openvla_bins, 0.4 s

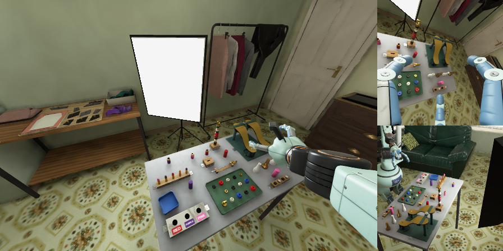R 312 68 472, 20 -8 98, 98 -1 -20, 120, tips 0 -69 147, 59 34 147, -59 34 147. Base. Camera 709, 0 -81 -59

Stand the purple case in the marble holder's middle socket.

87 128 152 114 99 89 164 128 135 129 118 122 128 138 122 128 128 128 128
